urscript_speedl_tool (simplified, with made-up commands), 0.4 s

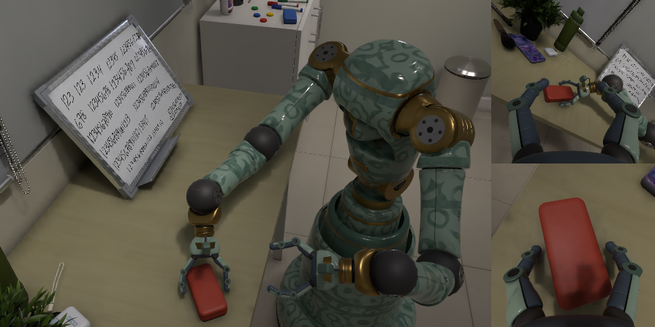R -72 695 480, 2 73 -69, -98 -12 -16, 71, tips 0 -41 96, 0 40 97. L 46 539 410, -97 16 18, 6 -54 84, 52, tips 0 32 96, 0 -31 97. Camera 711, 0 63 77, 100 -1 0

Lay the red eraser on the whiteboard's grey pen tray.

right: speedl(in_tool([0.000, 0.000, 0.000, 0.00, 0.00, 0.00]), a=5)
right: rq_move(76)
right: set_thumb([0.000, 0.013, 0.000])
right: set_index([0.000, -0.019, -0.001])
left: speedl(in_tool([0.000, 0.000, 0.000, 0.00, 0.00, 0.00]), a=5)
left: rq_move(94)
left: set_thumb([0.000, 0.000, 0.000])
left: set_index([0.000, 0.000, 0.000])
